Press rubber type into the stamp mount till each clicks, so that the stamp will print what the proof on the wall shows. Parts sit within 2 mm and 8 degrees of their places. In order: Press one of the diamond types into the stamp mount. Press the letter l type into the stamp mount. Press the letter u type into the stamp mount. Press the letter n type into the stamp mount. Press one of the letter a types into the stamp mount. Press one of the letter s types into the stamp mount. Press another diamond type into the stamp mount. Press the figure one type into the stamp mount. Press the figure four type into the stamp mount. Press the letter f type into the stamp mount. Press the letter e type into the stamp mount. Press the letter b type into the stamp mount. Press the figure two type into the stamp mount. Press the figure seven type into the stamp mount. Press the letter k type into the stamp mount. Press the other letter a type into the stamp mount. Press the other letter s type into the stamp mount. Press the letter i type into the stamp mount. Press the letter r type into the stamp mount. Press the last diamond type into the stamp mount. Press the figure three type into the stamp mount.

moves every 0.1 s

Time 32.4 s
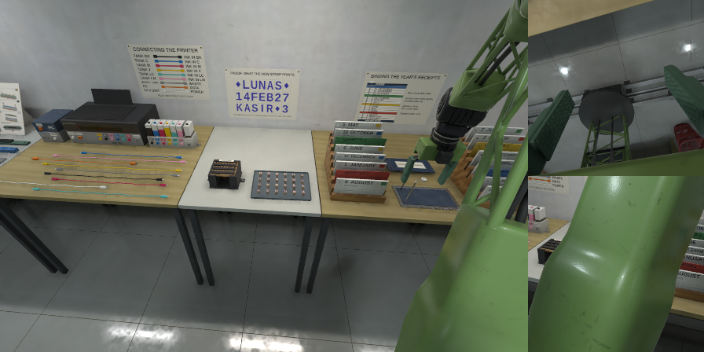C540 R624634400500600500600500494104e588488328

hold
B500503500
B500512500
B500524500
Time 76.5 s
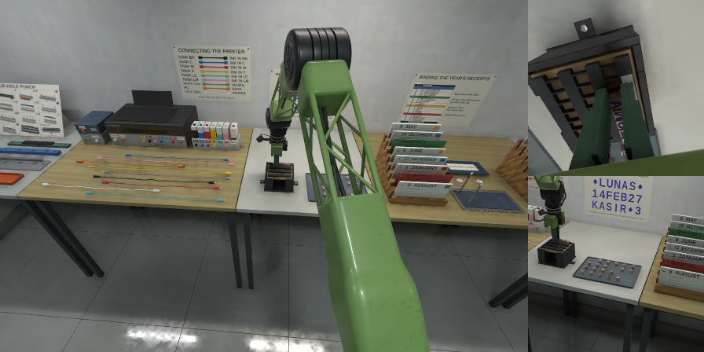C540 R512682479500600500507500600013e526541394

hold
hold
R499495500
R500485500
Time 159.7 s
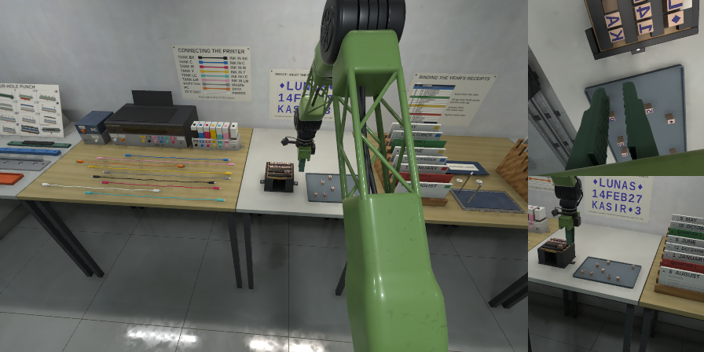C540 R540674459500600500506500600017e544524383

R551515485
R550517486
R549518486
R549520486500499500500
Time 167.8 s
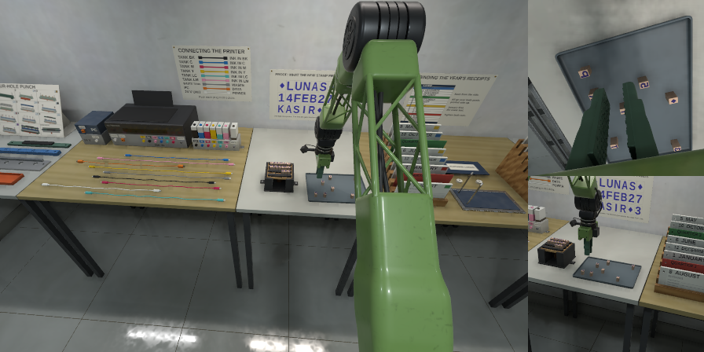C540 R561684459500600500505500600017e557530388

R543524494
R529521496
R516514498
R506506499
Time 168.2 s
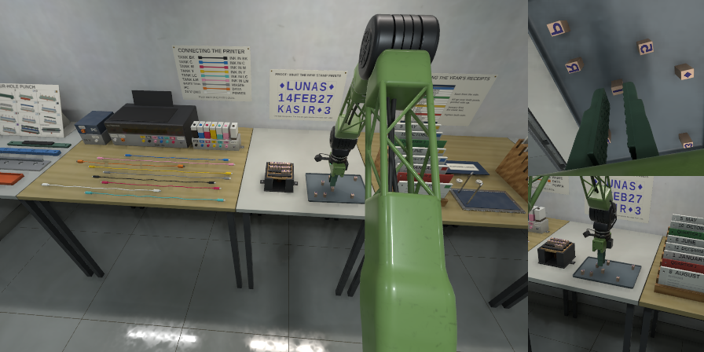C540 R573692458499600500505500600017e566535391

R502502500
hold
R500500500
R500503500500500500508
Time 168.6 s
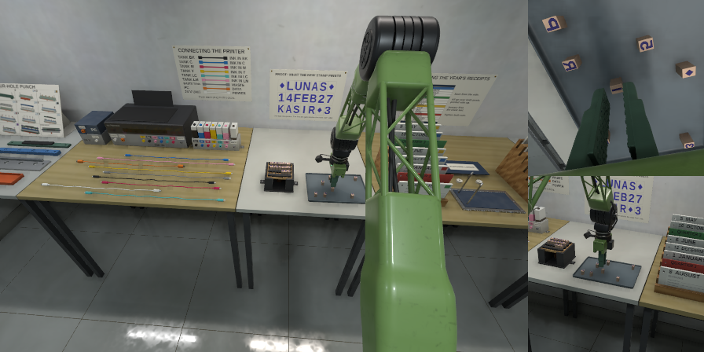C540 R574693458500600500505500600017e567536391

R500511500
R500518501
R500517500
R500512500
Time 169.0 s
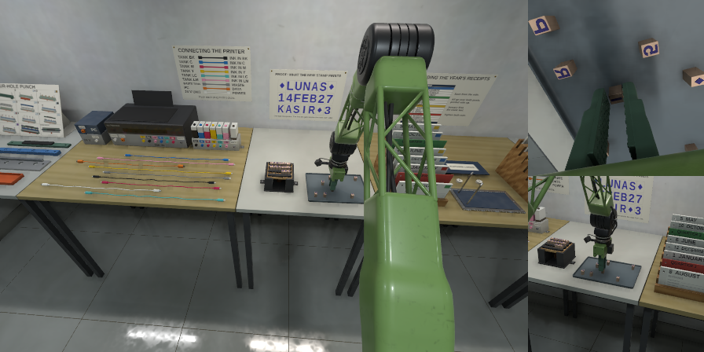C540 R574698458500600500505500600017e567540394

R500506500
hold
hold
hold
hold
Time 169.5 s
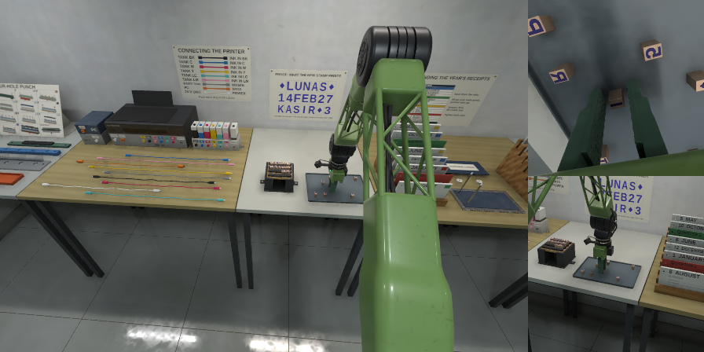C540 R574700458500600500505500600025e567541395

R500500500500500500475
hold
hold
hold
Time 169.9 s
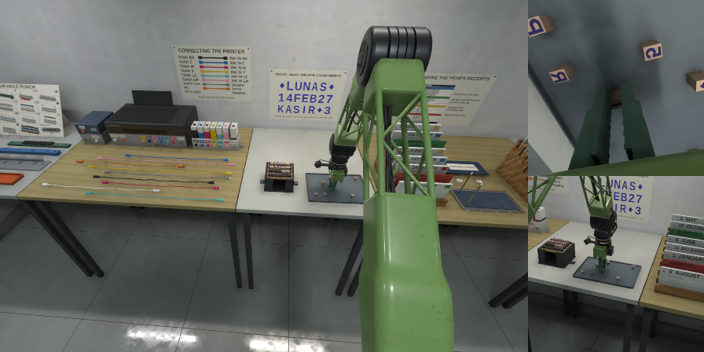C540 R574700458500600500505500600013e567541395

hold
hold
R500497500
R500489500
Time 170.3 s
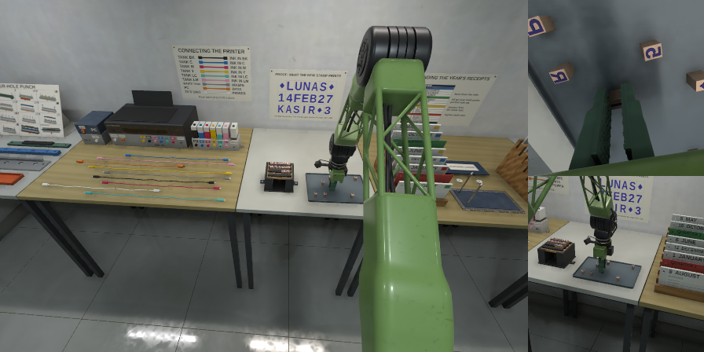C540 R574700458500600500505500600013e567540395

R496478500
R486467501
R474461503
R463464505
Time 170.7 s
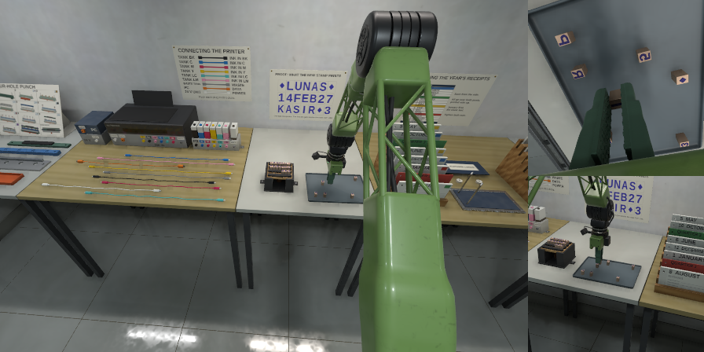C540 R571690458500600500505500600013e563532389

R456470506
R452475506
R451477506500501500500
R449481507
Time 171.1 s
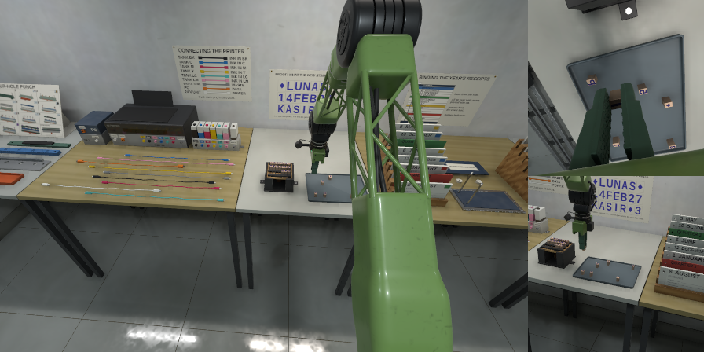C540 R549676461500600500506500600013e550526384

R448485507
R447488507
R448493507
R449500506
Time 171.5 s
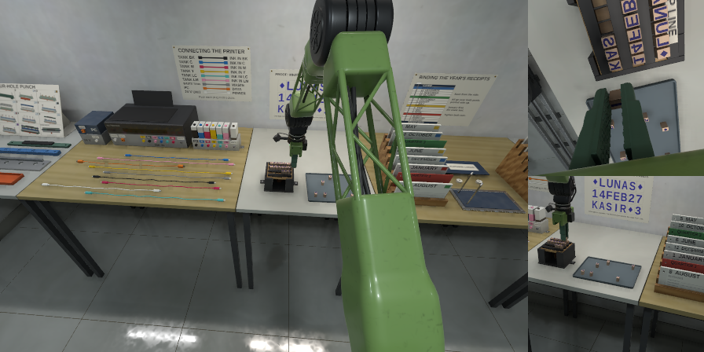C540 R527671463500600500506500600013e536525383

R457507506500501501500
R473513503
R488513502
R497508501
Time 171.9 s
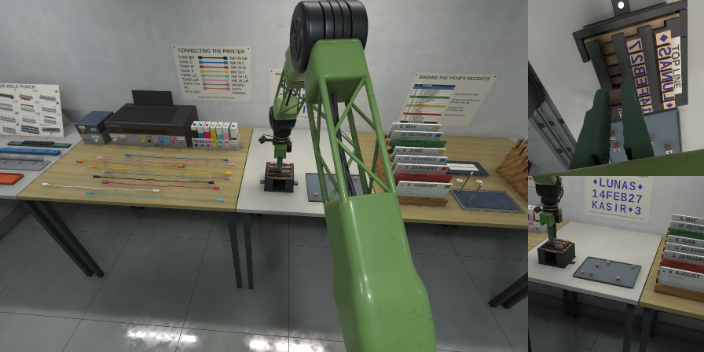C540 R514674465500600500507500600013e528529385

hold
hold
hold
R500505500
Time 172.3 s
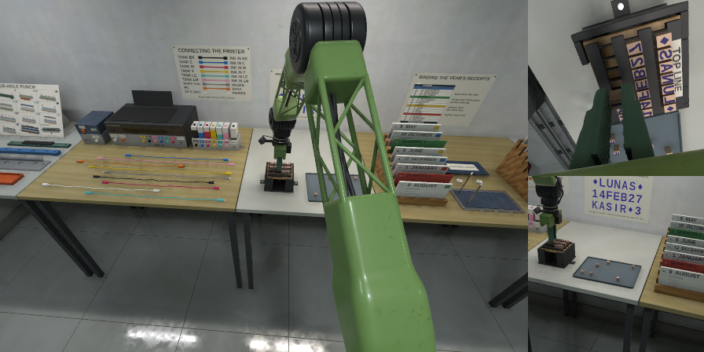C540 R514676465499600500507500600013e528530385

R500511500
R500514500
R500512500
R500511500
